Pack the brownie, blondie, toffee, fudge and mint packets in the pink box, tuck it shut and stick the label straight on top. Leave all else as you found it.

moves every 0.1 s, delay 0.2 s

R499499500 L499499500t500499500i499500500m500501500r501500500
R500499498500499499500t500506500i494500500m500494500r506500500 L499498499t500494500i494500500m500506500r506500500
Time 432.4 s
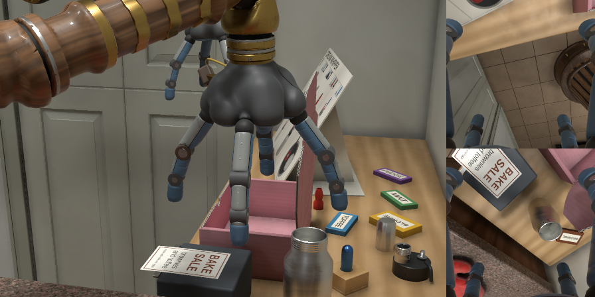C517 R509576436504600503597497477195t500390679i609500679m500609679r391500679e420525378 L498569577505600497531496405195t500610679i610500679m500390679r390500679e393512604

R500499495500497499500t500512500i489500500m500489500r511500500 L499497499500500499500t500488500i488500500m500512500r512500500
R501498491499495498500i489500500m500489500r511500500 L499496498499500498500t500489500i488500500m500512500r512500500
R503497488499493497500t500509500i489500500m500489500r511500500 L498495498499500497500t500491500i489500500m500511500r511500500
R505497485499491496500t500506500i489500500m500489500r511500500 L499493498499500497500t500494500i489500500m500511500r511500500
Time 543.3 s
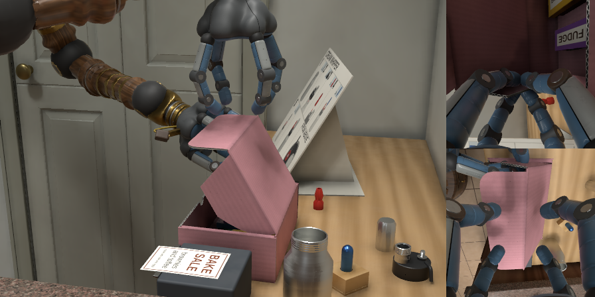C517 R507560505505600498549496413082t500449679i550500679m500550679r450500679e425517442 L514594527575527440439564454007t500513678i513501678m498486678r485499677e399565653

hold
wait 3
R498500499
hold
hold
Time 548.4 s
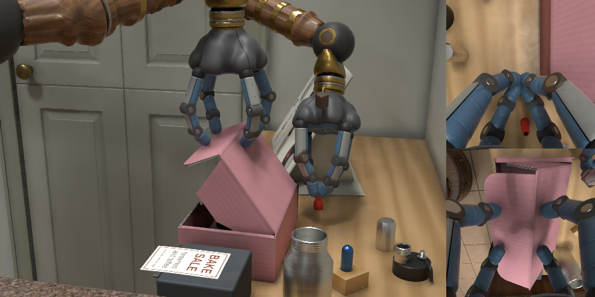C517 R503574506503600499549498413082t500449679i551500679m500551679r450500679e422520440 L544605515488590459414469458002t500511680i511500680m500489680r489500680e471506600

L494502501
Rr500501500 L497499500
R499500500 Lt500496497
Rm498499500
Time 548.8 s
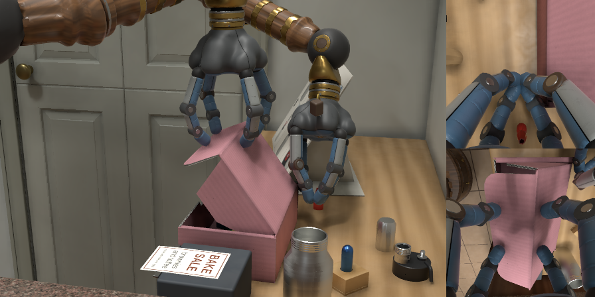C517 R503574506503600499549498413082t500449679i551500679m500551679r450500679e422520440 L542607514488590459414469458002t500511680i512500680m500489680r489500680e471507601

Lm500507496r507499496
hold
Li493501496
Rr500500499 L498498501i494501496r506500496
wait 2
L498498500r506500497
R498500500500500499500m498499501 Li494500497
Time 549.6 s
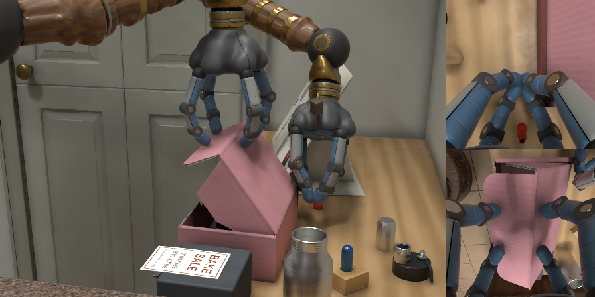C517 R503574506503600499549498413082t500449679i550500679m500551679r449500678e422520440 L542607514488590459414469458002t500511679i512500680m500489680r488500680e471507601

R497502500499500497500r500501501 Lm501506496
R495504501499500494500
R493507502498501490500 Lt500496498
R491509502497500487500e486511490
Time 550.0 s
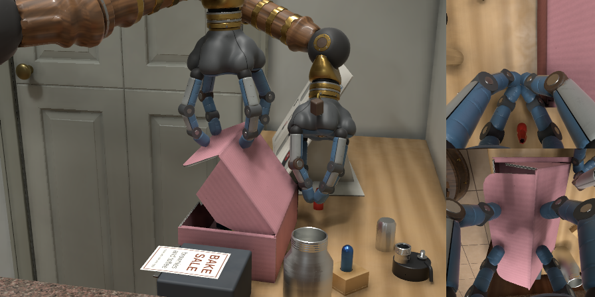C517 R502575506506600498549495413082t500449679i550500679m499550679r449500678e421520439 L542607514488590459414469458002t500511679i512500680m500489680r488500680e471507601

R490510502496500486500e485512489
R490510502496500486500m500500499e484513491
R492512503497500488500e485513494 Lm500506497
R495514502498500490500
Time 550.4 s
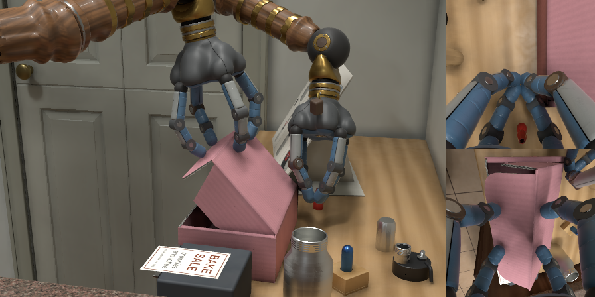C517 R500579507525597493546481413081t500449679i550500679m499550680r450500679e415525435 L542607514488590459414469458002t500511679i512500680m500489679r488500680e471507601

R497516501498500491500 Lr505500497
R499516500498500492500
R500517500m501500500 Lt500497498
R502517499e498505502 Li495501497
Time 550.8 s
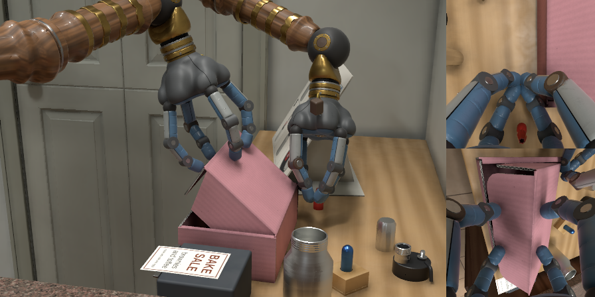C517 R498585507539591489543471414082t500449679i550500679m499551679r449500679e409531433 L542607514488590459414469458002t500511679i512500680m500489680r488500680e471507601

R503517499501500501500r500500501e500503502
R503516499501500503500e500503504 Lt500497498
R501513499502500504500m499499500e502502505 Li495500497m501506497
R498509500502500505500i500499500
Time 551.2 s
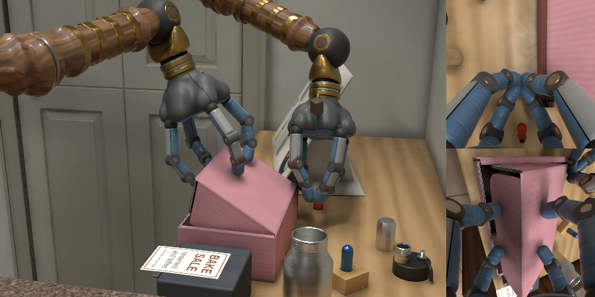C517 R499592507539591488542471414083t500449679i550500679m501551679r448499679e407533433 L542607514488590459414469458003t500511679i512500679m500489680r488500679e471507601

R493507502m498499500r502501499
R489507503t500502499r502501499
R488509503501500502500t500503499m496497500 Lt500497498
R489510503501500503500i498498500 L498497501
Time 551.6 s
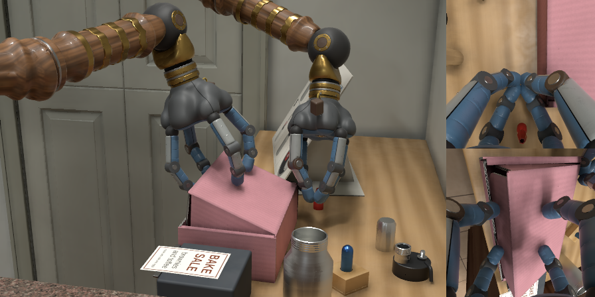C517 R498595507535593490544474414085t500447679i552502679m502552679r448499680e407534434 L542607514488590459414469458003t500511679i512500679m500489680r489500679e471507601

R492512502501500504500t500501500i497498500 L500492503m500505497
R494513502501500504500t500499501m497496500e501502504 L502485507e503491500
R496513501501500503500e501501503 L503476512500499500500t500499499i498500498m500502498r502500498
R497512501501500502500t500499500m498497499 L502469517500498500500t500504499i503501499m500496499r497500499
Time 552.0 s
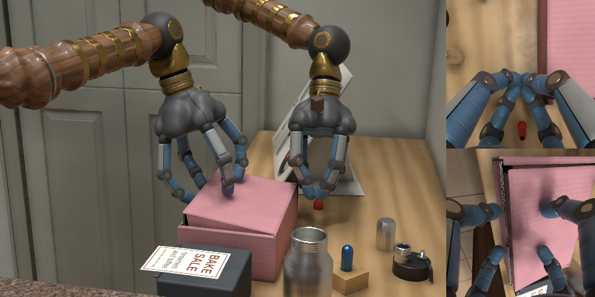C517 R494600508531595491545477414082t500450679i551500679m500552679r449500679e405537435 L543605515488590459414470458003t500512679i512500679m500489679r488500679e471507602

R497507501 L494471519499495500500t500507500i507501500m500492500r493500500
L486477519498492500500i507500500r493500500
L481480521497491500500t500503501i504500501m500495501r495500501
R499502500 L479481528496489500500m500499500r499500500e491491556
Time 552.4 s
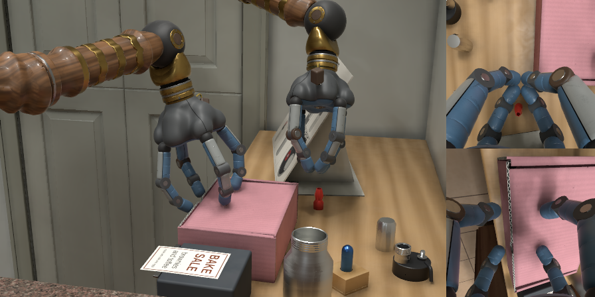C517 R493604509530595492545478413082t500449679i550500679m500551679r449500679e405538436 L542594522491590458417470453012t500516678i516501678m500485678r485500679e473500615

Ri499499500 L478482535494487500500t500499500i499500500m500501500e486492561
L479484540494487501500t500498500m500502500r502500500e481496559
Rm499498500 L481485542494488502500i498499500e477499555
L484488539494489502500r502500500e476501548
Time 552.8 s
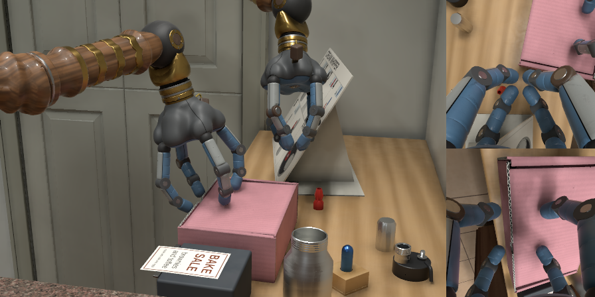C517 R494604509530595492545478413082t500449679i550500679m499551678r449500679e404538435 L534586535500587451426467441016t500518679i518501679m500482679r482500679e469495642

Ri500498500 L487490534495490501500t500499500m500501500e478501539
L491493525496493501500i498500500m500501500e483502527
L494495516497496501500r501500500
L497497507499498501500
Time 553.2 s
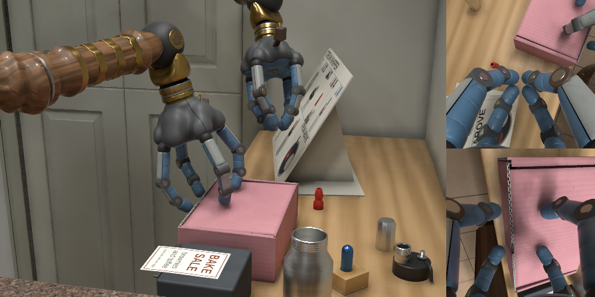C517 R493604509530595492545478413083t500449679i550501679m499551679r449500679e404538435 L528581551508583445437461432013t500516679i517500679m500484679r484500679e458493665

Rm499497500 L499498502t500499500m500501500r501500500
hold
Ri500498500m500497501
hold
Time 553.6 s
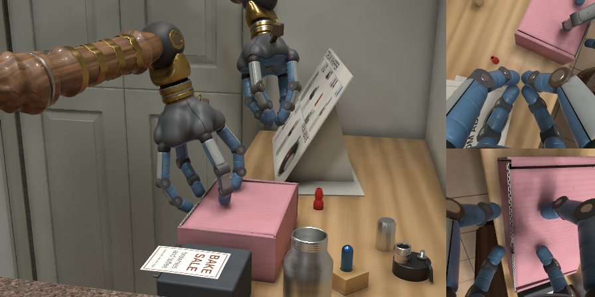C517 R493604509530595492545478413082t500449679i551500679m499551679r449500679e405538435 L527580554509582444440460431011t500515679i515500679m500484679r485500679e455493670

hold
hold
L499500498
hold
hold
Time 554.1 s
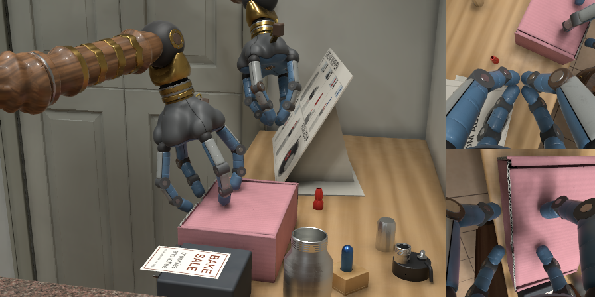C517 R493604509530595491545478413082t500449679i551499679m500551679r449500679e405538436 L527580554509582444440460431010t500515679i515500679m500485679r485500679e455493670

Rm500498500
hold
R499498500
R498490499
R495482494500500498500t500505500i495501500m500493499r506500500
R487479485499500493500t500511500i489501500m500489500r512500500e486497482
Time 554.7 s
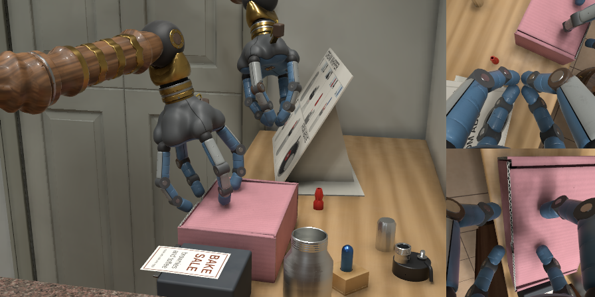C517 R493604509529595491545478413082t500449679i551499679m500550679r449500679e405538436 L527580554509582444440459431010t500515679i515500679m500485679r485500679e455493670

R480484476497499489500t500512500i488501500m500487500r512500500e474500473
R477490469496500485500t500512500i488501500m500488500r513500500e464504469
R476494466496500484500t500512500i488501500m500487500r513500500e457505468
R477494464495500484500t500512500i488500500m500488500r513500500e455502469
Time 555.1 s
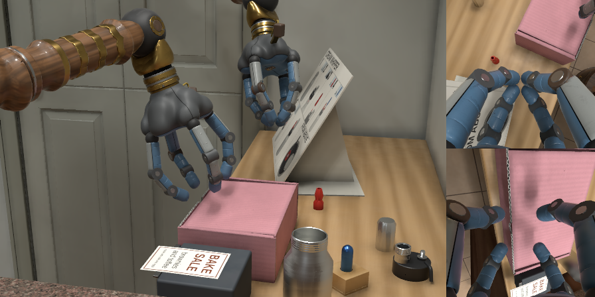C517 R489596503538592490543472414063t500458679i542499679m500541679r458500679e398537428 L527580554509582444440459431010t500515679i515500679m500485679r485500679e455493670

R478494463495500484500t500510500i489500500m500494500r506500500e454498470
R479495463495500484500t500505500i495500500m500495499r506500499e453495471
R480495462495500484500t500501500m500497499e453493474
R481495462495500483500t500504498i494500497m500492497r509500497e453492476
